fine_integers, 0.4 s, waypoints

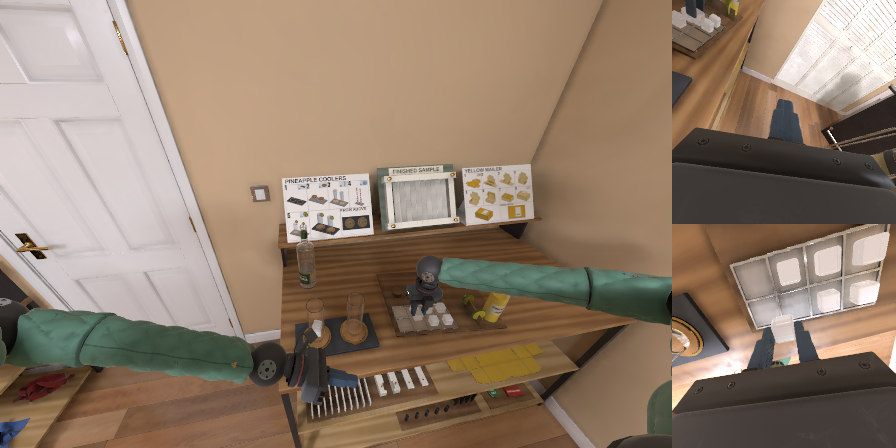R 611 -443 96, 0 0 -100, -15 -99 0, 28. L 406 -124 192, -23 -91 -35, -94 12 31, 0. Base. Camera 151 -25 802, 83 -19 -52, -22 -97 0
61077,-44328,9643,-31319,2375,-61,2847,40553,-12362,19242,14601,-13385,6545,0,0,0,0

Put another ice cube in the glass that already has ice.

58674,-31740,17190,-31311,2374,8,1846,40613,-12310,19205,14608,-13380,6541,30,-3,-2,-3
